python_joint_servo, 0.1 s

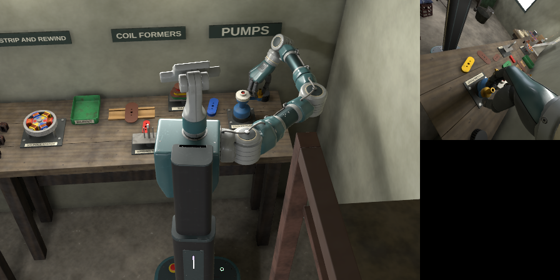R joints 87 48 -85 67 124 -101 -100, 545 -247 139, -1 1 -100, -54 84 1, 27, tips 15 25 124, 23 68 125, 6 68 125, -10 40 66, -21 39 59. Torso joints 652. Base. Camera -1061 -71 1545, 69 1 -73, 3 -100 1
arm.servo_j([1.526, 0.842, -1.478, 1.163, 2.157, -1.759, -1.751])
arm.gripper.move(0.027)
arm.move_thumb(0.015, 0.025, 0.124)
arm.move_index(0.023, 0.068, 0.125)
arm.move_middle(0.006, 0.068, 0.125)
arm.move_ring(-0.010, 0.040, 0.066)
arm.move_little(-0.021, 0.039, 0.059)
torso.move(0.652)
base.move(0.000, 0.000, 0.000)

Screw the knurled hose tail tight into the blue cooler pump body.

arm.servo_j([1.528, 0.805, -1.478, 1.130, 2.128, -1.832, -1.849])
arm.gripper.move(0.019)
arm.move_thumb(0.015, 0.030, 0.124)
arm.move_index(0.023, 0.064, 0.125)
arm.move_middle(0.006, 0.063, 0.125)
arm.move_little(-0.022, 0.039, 0.059)
